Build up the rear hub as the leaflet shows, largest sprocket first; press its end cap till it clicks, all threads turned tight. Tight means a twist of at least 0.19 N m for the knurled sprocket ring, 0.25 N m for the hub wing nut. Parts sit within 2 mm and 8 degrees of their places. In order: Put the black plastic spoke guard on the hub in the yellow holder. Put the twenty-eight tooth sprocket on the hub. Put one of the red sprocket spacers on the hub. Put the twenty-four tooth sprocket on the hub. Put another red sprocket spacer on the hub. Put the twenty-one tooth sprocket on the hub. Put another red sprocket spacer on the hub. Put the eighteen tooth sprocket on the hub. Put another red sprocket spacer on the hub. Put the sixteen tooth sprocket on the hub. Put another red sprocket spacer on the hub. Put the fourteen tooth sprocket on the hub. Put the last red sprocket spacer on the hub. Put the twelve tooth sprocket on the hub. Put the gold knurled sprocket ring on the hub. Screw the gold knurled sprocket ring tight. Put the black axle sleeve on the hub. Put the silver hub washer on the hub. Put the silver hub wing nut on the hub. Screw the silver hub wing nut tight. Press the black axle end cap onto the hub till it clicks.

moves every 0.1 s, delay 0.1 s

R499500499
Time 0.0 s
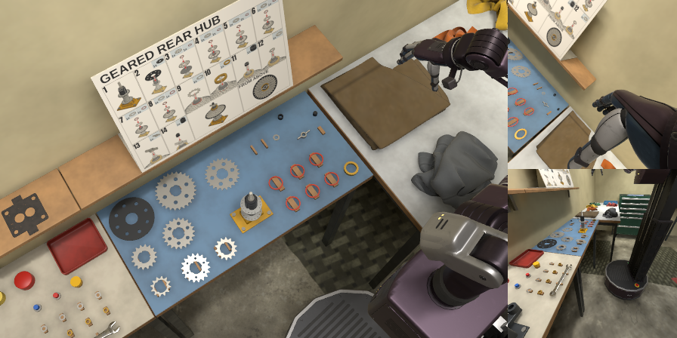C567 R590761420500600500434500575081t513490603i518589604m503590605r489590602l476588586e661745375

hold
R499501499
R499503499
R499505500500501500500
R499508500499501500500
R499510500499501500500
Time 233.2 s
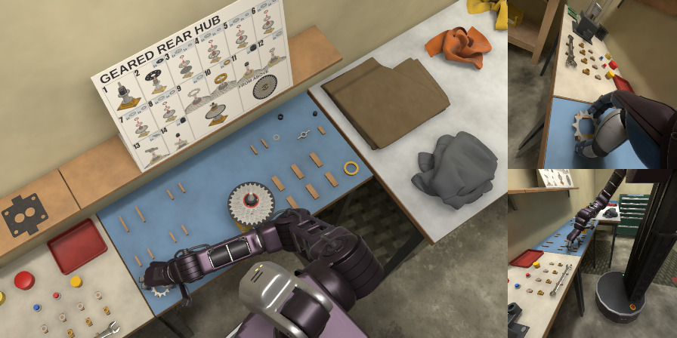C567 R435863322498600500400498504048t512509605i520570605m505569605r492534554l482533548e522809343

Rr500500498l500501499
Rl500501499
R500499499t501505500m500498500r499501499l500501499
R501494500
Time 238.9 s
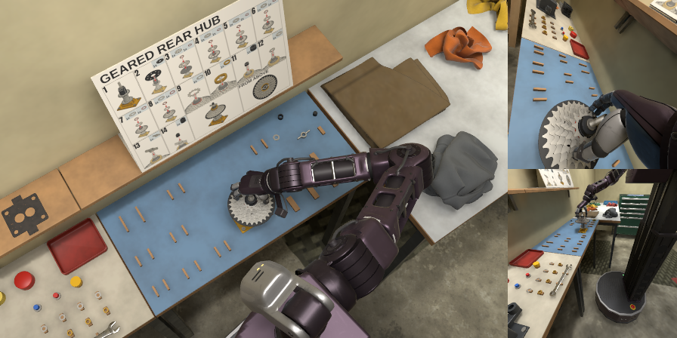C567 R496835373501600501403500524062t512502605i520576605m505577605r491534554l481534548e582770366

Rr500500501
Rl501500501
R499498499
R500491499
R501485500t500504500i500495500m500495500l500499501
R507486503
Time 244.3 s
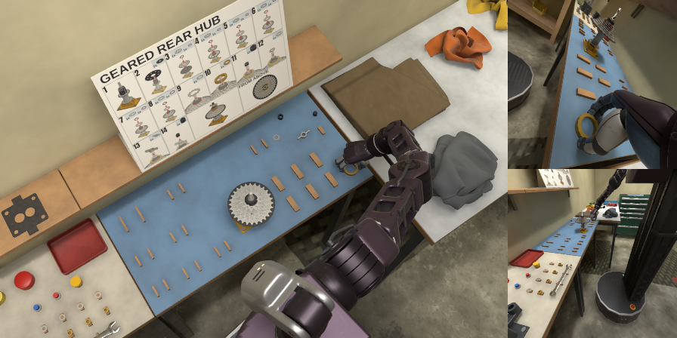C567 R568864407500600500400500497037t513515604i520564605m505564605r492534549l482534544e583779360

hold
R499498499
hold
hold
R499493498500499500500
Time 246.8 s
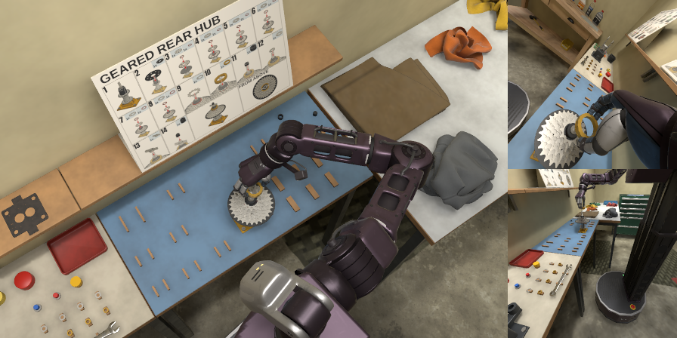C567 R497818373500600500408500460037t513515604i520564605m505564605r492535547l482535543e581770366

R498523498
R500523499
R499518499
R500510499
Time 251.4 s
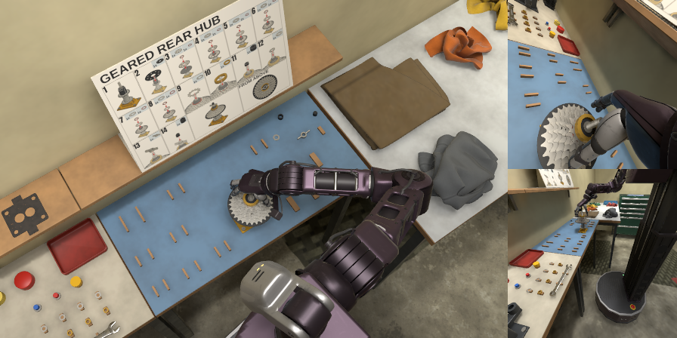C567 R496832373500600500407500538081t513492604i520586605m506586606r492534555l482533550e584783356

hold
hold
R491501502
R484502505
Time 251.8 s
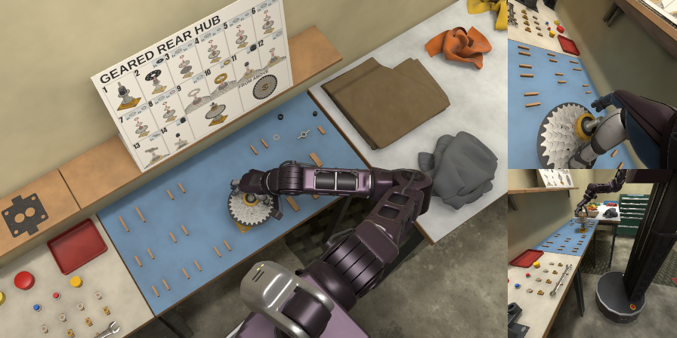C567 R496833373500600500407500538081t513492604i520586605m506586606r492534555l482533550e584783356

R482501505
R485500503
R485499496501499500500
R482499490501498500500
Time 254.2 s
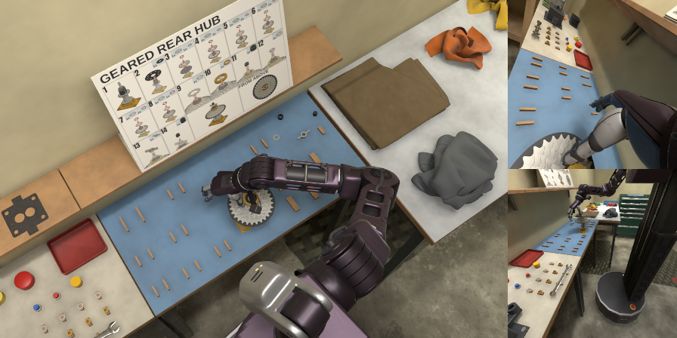C567 R478833373500600500401500513080t521493605i520586605m506586606r492534555l482533550e568791361

R508499515500496500500t493500500
R515499511501496500500t493497499
R520500504501496500500t492493498
R522501495500496500500t492488497
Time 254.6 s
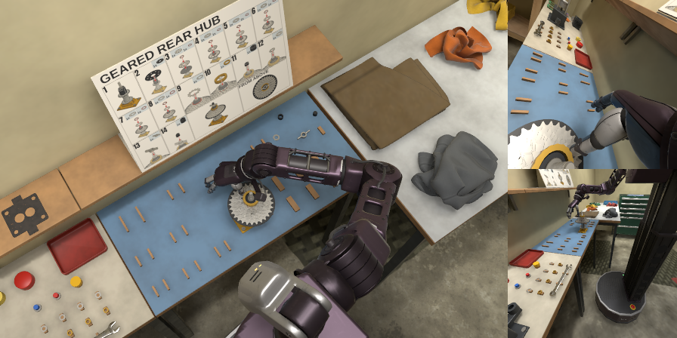C567 R481833379500600500400500507071t515502606i520586605m506586606r492534555l482533550e569787363

R518500484499497500500t497486496
R512500477500497499500t501487497
R502499475500496499500t504490497
R493499476500496500500t508496500
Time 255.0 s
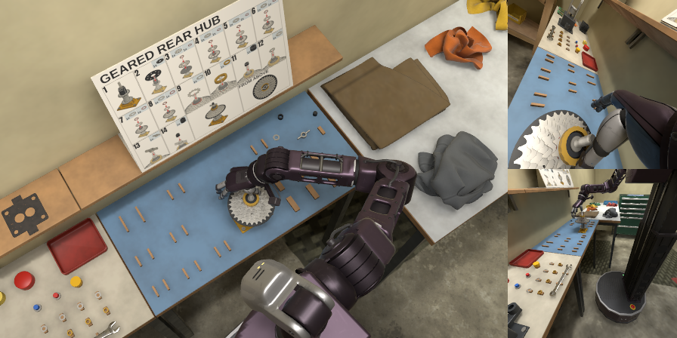C567 R488833373500600500400500501081t504484600i520586605m506586606r492534555l482533550e576784362

R484500480500497500500t510502502
R478501488500497500500t507507504
R477500499499497500500t505511505
R480500508500497500500t500514506
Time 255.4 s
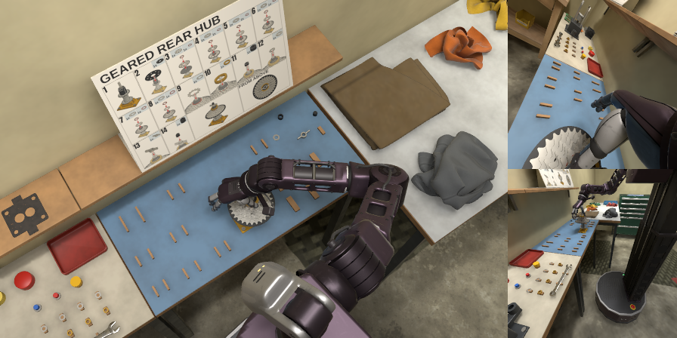C567 R482833367500600500400500497081t517480600i520586605m506586606r492534555l482533550e572787361

R487501515500496500500t496515505
R495501519500496501500t494512504
R505500519500496501500t491506502
R512500515501496500500t491502500
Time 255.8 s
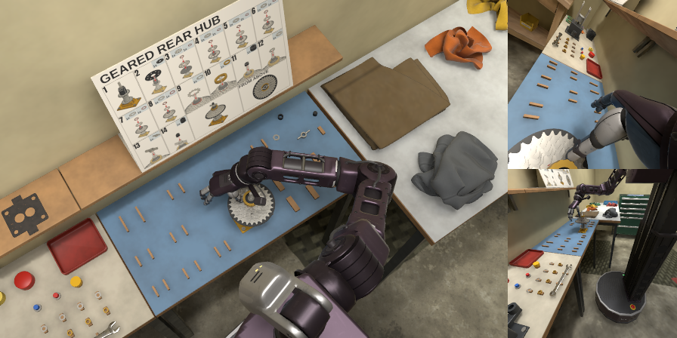C567 R478833373500600499400500492076t519498606i520586605m506586606r492534555l482533550e566788364

R518500506501496500500t490496499
R520499498500496500500t493492498
R518499488500496500500t499492498
R514500481500496499500t504489498
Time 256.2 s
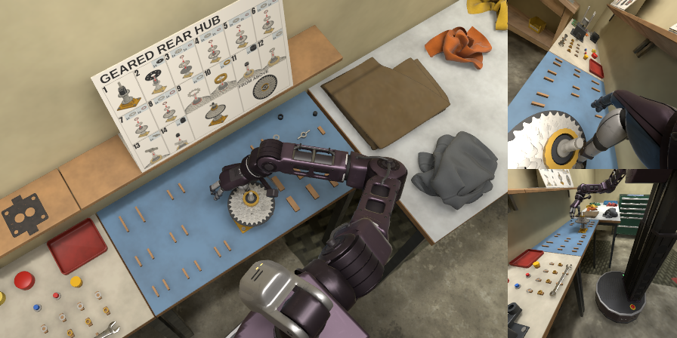C567 R485833376499600500401499486073t505501605i520586605m506586606r492534555l482533550e571784364

R507500476500496499500t508490499
R498499473499497500500t512494500
R488500475499497500500t515500502
R480500480500497500500t517506505
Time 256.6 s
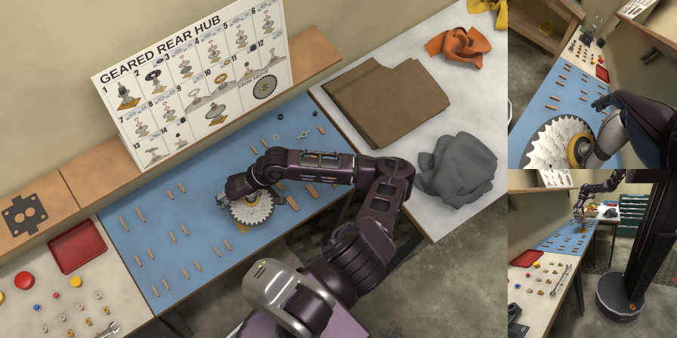C567 R488833368500600500402500481081t504482599i520586605m506586606r492534555l482533550e575783363

R476500492500497500500t512512505
R478501503500497500500t505514506
R484501513500497500500t500513504
R492500517500496501500t495508503
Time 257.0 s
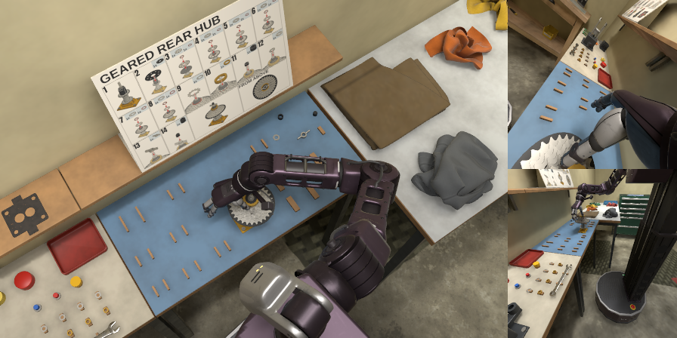C567 R479833366500600500403500476081t522492604i520586605m506586606r492534555l482533550e567787364

R501500517500496501500t495502501
R509500515500496500500t493497499
R517500509500496500500t493494498
R521500503500497500500t493488497
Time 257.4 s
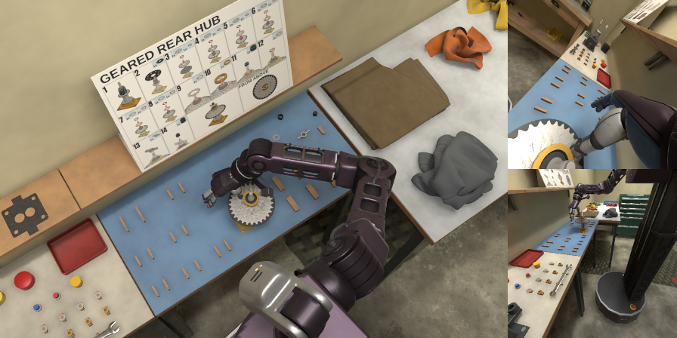C567 R480833373500600500404500471070t516503607i520586605m506586606r492534555l482533550e565786365

R522500493500497499500t497486497
R519500486500497499500t502486497
R512500486t508489498
R504499491500499500500t511494499
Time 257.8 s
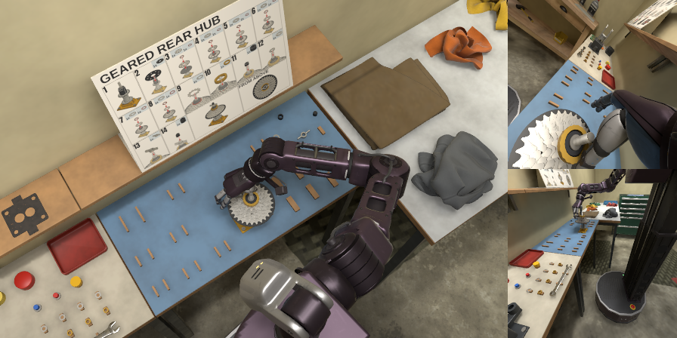C567 R488833372500600500406500466081t504489602i520586605m506586606r492534555l482533550e572783365

Rt510499501
Rt506502501
R499500497t505505502
R499500489500499500500t503507503
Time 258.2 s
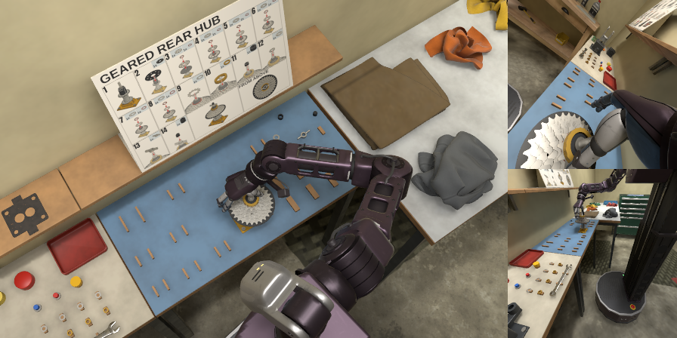C567 R489833370500600500406500466081t514484601i520586605m506586606r492534555l482533550e573782364

R497500481500497500500t502508503
R491500479500497500500t500509503
R484500482500497500500t500511504
R479500491500496500500t498512504
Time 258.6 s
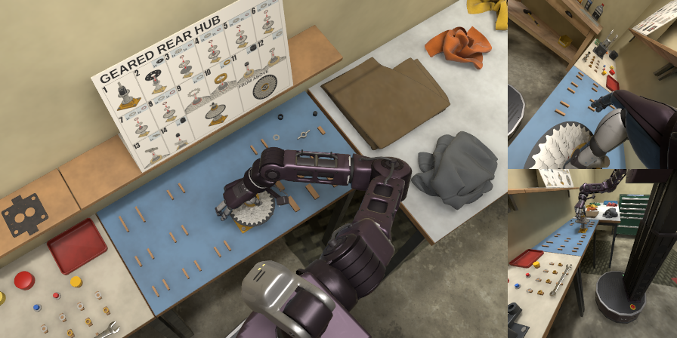C567 R487833364500600500407500462081t517486602i520586605m506586606r492534555l482533550e573783364

R479500501500496500500t495511503
R483500509500496500500
R489500515500496500500t495502500
R498500517500496500500t498497499
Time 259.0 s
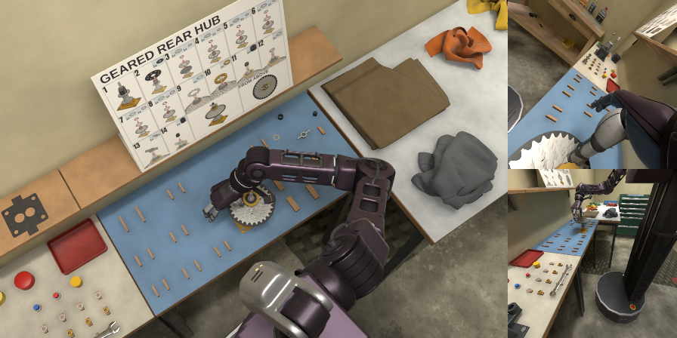C567 R480833365500600500410500457076t514498606i520586605m506586606r492534555l482533550e565787365

R506500516500497500500t499495499
R514500511501497500500t500494499
R520499506501496500500t501493499
R522500496500496500500t503491498
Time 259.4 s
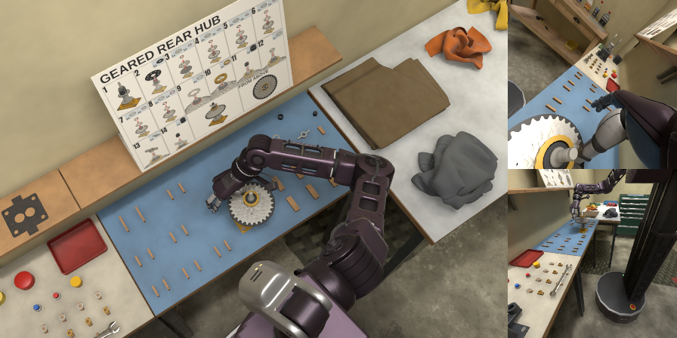C567 R482833372500600500412500453075t509499605i520586605m506586606r492534555l482533550e564786366

R521500488500497500500t506490498
R515500479500497499500t509492499
R506499474500497499500t512498501
R496500473499497500500t511503502
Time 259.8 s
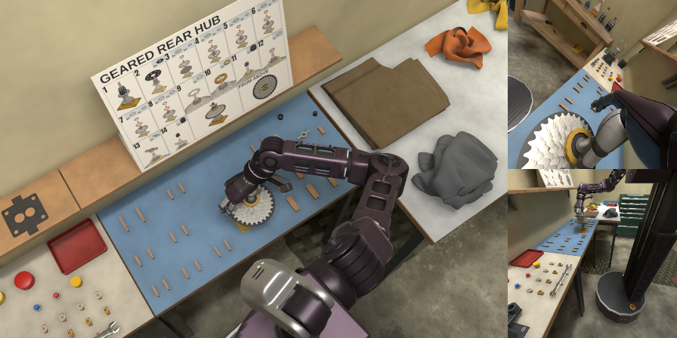C567 R490833367500600500415500448081t510484601i520586605m506586606r492534555l482533550e571782365

R487500478499497500500t507507503
R481500487500496500500t502508503
R479500497500496500500t499508503
R481500506500496500500t497506502
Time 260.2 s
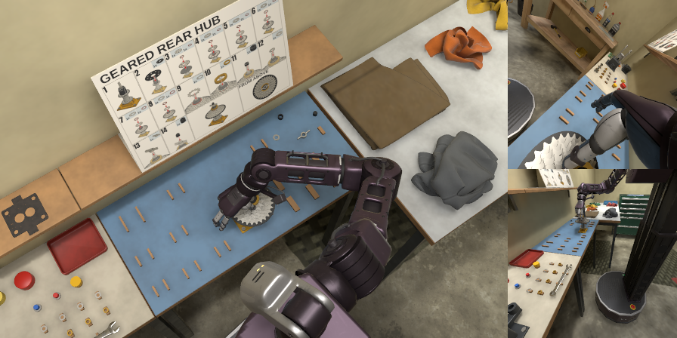C567 R485833360500600500417500444081t521489603i520586605m506586606r492534555l482533550e568785365

R485500513500497500500
R494500518500496500500t494501500
R503500519500496500500t494499500
R513500515500496500500t494496499
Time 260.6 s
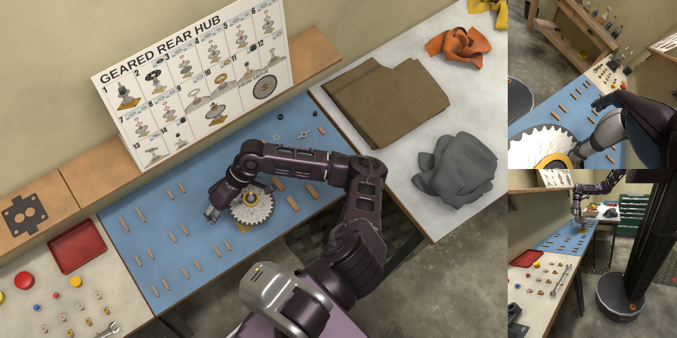C567 R480833366500600500421500439075t516499606i520586605m506586606r492534555l482533550e561787366

R520500510501497500500t496492498
R523500501501497500500t499490497
R523499492500496500500t503489497
R519499481500496499500t507491498
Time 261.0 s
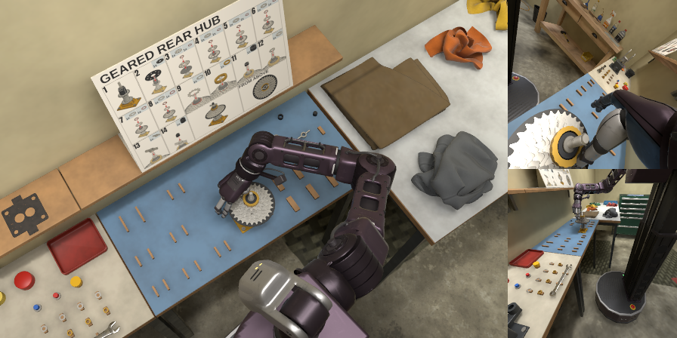C567 R487833370499600500424500435079t504494604i520586605m506586606r492534555l482533550e565784367

R512500473500497499500t510496500
R501500470499497500500t512501502
R490500473499497500500t510507503
R481500481500497500500t506511504
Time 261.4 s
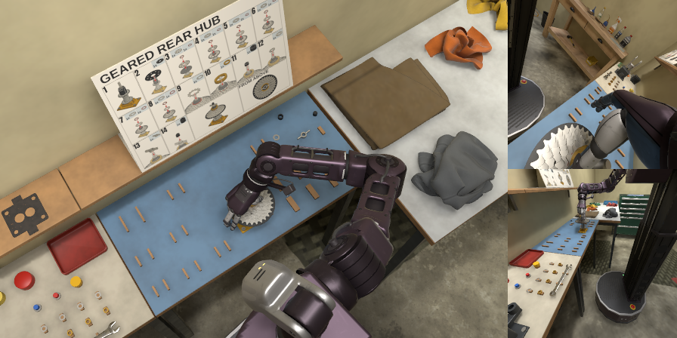C567 R491833360500600500427500431081t514482601i520586605m506586606r492534555l482533550e570783365

R477500492500496500500t501510504
R479500503500496500500t497505502
R483500511499496500500t496501501e480499507
R490499518500497500500t496499500e486491510
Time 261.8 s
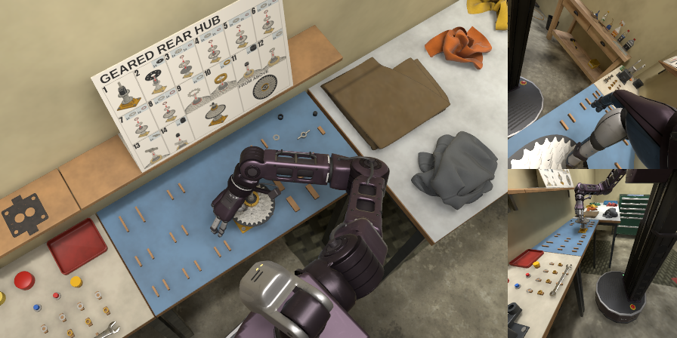C567 R482833359500600500431500427081t516493605i520586605m506586606r492534555l482533550e562787366

R499499522500497500500e494486511
R510500519500497500500e504485509
R518500514500496500500
R524499505501496500500
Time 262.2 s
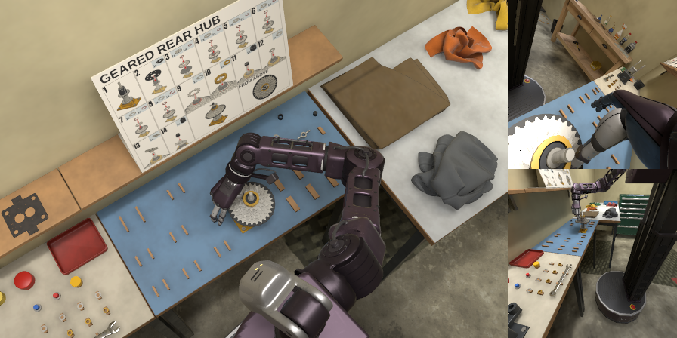C567 R483833367500600500435500424079t510494605i520586605m506586606r492534555l482533550e559783370

R526499498501497500500t503503500i500496500m500495500
R523500501t506510500i500489500m500489499
R518499507t509505502i500490500m500489500
R514500509t508496500i500490500m500488500
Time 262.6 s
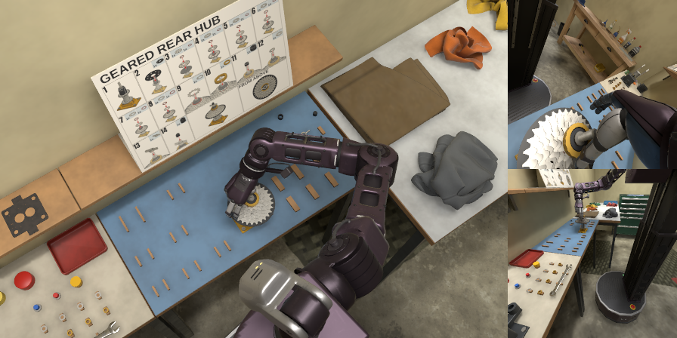C567 R492833370500600501438500421068t505498605i520578606m505579605r492534555l482533550e566779370

R510500509t505499501i500501500m500499500
R505500506t502515501i500495500m500495499r500500499l500500499
R501500502t501505500i500497500m500497500r500500501l500499500
Rt500507499i500497500r500500501
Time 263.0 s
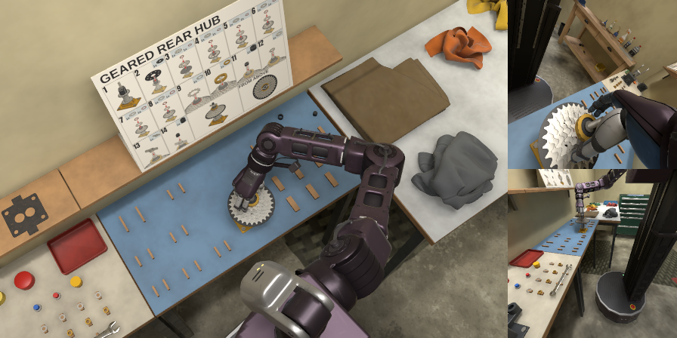C567 R496833373500600500438500422056t513504606i520572606m505572605r492534555l482533549e568777370

Rt500496498i500496499m500495500l500500501
Rt500501499m500495500
Rt500503500i500496500m500495500
Rt500506500i500495500m500495500
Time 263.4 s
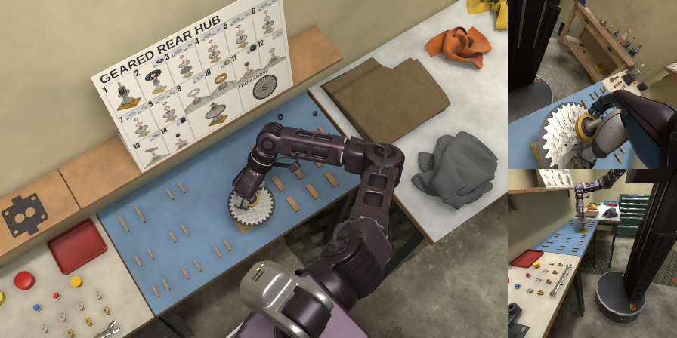C567 R496833373500600500438500422050t513504604i520567605m505566605r492534556l482533550e568777370

Rt500506500m500501500
Rt500505500i500495500m500501500
Rt500505500i500501500
Rt500505500i500501500
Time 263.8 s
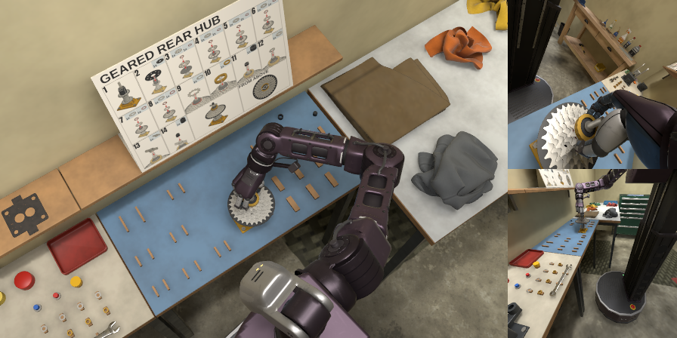C567 R496833373500600500438500422042t513511605i520565605m505566605r492534556l482533550e568778370

Rt500505500
Rt500505500
Rt500501500m500499500
Rt500513498i499493499m500493498r500500498l501500499
Rt502525493i499486498m499487496l501500498
Rt503532489i499483497m499484495r500500497
R499499499500502500500l501500498
R499499499500514500500t503532489i498482496m500484495r500500498l501500498
R499499499500528500500r500500498
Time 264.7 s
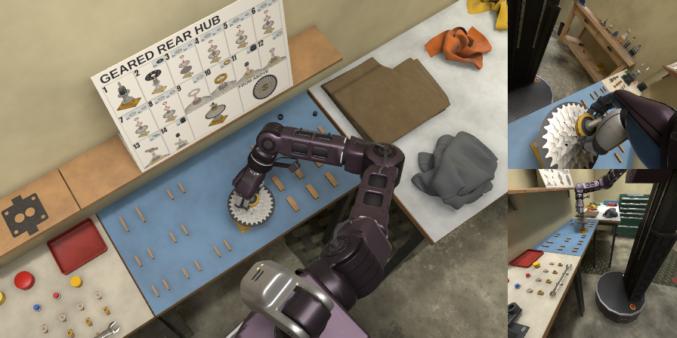C567 R496833373500600500437500422035t513517604i521564605m504564605r492534553l483533548e569777369

R500499499500536500500r500500498l500500498
R500500499500537500500
R499500499500537500500r500500498l500500498
R499500499500534500500
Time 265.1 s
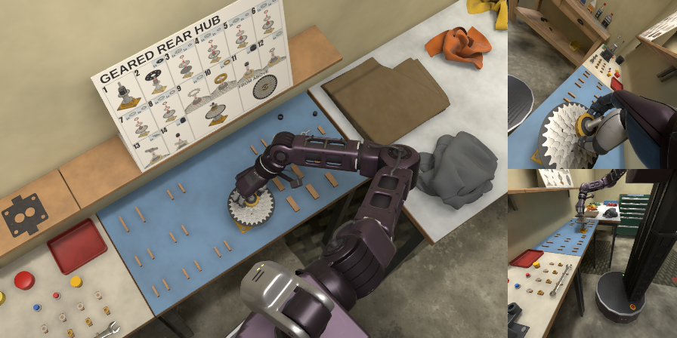C567 R496833373500600500409501459035t512517605i520564605m505564605r492534551l483533546e577774367

R499499499500522501500r500500498l500501498
hold
hold
Rt505532488r500501499l500501499
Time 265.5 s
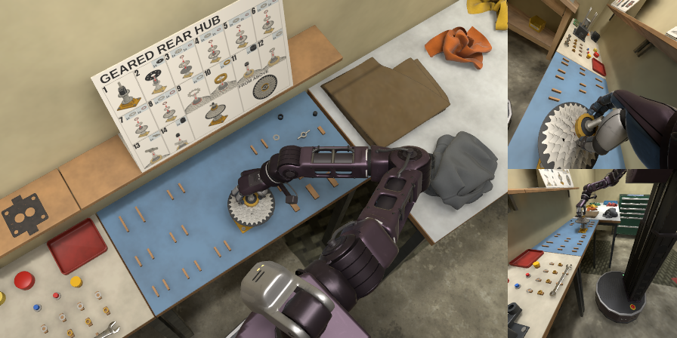C567 R496833373500600500401500490035t512516605i520564605m505564605r492534549l482534544e581772365

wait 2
Rt502517496i499491498m500492498
Rt499500500i500499500m500499500r500499500
Rt500498500i500502500m500502500
Rt500497500i500504500m500504500
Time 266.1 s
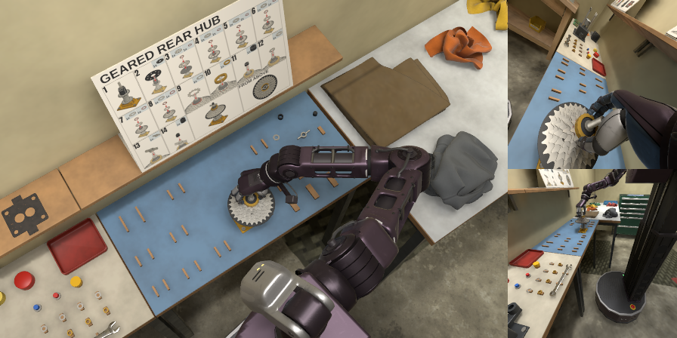C567 R496833373500600500401500490036t512515605i520564605m505564605r492534548l482535543e581772365

Rt500494500i500506500m500506500r500500502l500499502
Ri500504500m500504500r500500503l501498503
Rt500498500i499500500m500501500r500499503l500499504
Rm500498500r499501504
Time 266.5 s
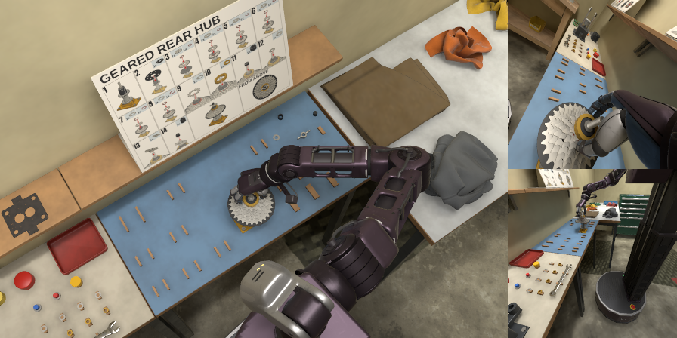C567 R496833373500600500401500490048t512509605i520570605m505569605r492534550l482533545e581772365

R500500499500490499500t500502500i500498500r499500504l500500502
R500500499500472499500i500499500m500499500
R499500500500457500500r500500502l500500501
R498500500500451500500l500500501
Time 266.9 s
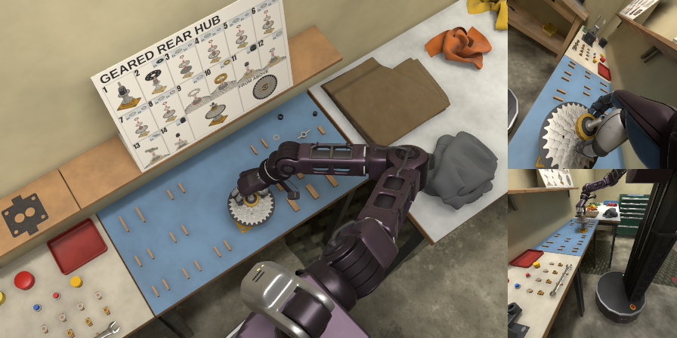C567 R496833373501600500404501472045t512510605i520568605m505568605r491533554l482533548e579773366

R498499499499456500500t500505500i500495500m500495500l500500502
R499499498499475500500
R500500499500493500500t500505500i500495500m500495500
R501500499501501500500t501500500i500499500m501500500
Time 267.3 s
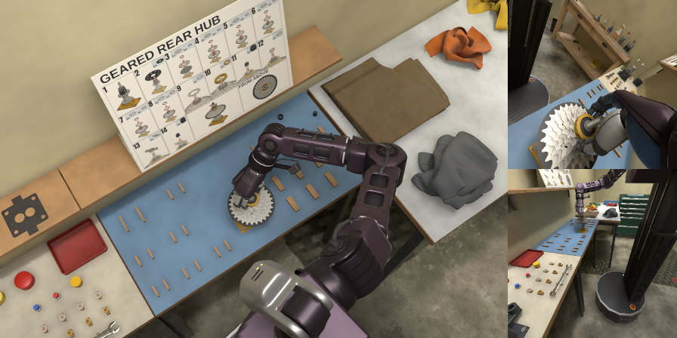C567 R495833373500600499433499425039t512513605i520565605m505565605r491534555l482533550e569777369

R500500499501507500500t501510498i500495499m500495498
R500500499500518499500t502523495i499489498m500489497r500500498l501500498
R500500499500529499500t503533489i498483496m499484495
R500499499500533500500r500500497
